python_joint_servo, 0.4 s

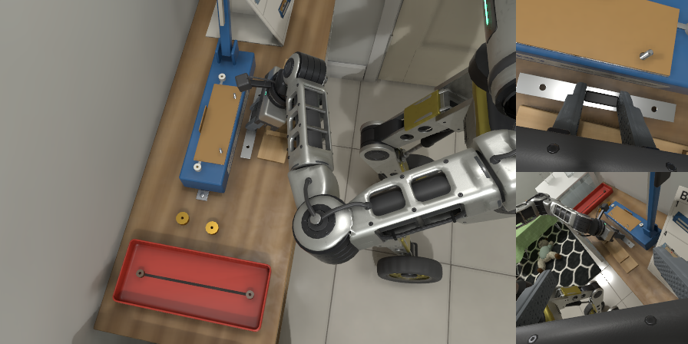R joints -22 78 68 114 -41 89 -16, 303 -308 406, 33 79 -52, 83 -50 -23, 110. L joints 66 23 -90 105 -143 81 81, 465 27 26, 50 -4 -87, -9 -100 0, 35. Torso joints 374. Base. Camera 351 489 847, 10 -38 -92, -99 -11 -6
right.servo_j([-0.378, 1.365, 1.183, 1.988, -0.714, 1.552, -0.271])
right.gripper.move(0.110)
left.servo_j([1.153, 0.396, -1.576, 1.829, -2.502, 1.416, 1.417])
left.gripper.move(0.035)
torso.move(0.374)
base.move(0.000, 0.000, 0.000)

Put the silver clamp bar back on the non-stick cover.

right.servo_j([-0.378, 1.367, 1.183, 1.988, -0.714, 1.551, -0.270])
left.servo_j([1.280, 0.430, -1.487, 1.886, -2.344, 1.505, 1.364])
left.gripper.move(0.030)
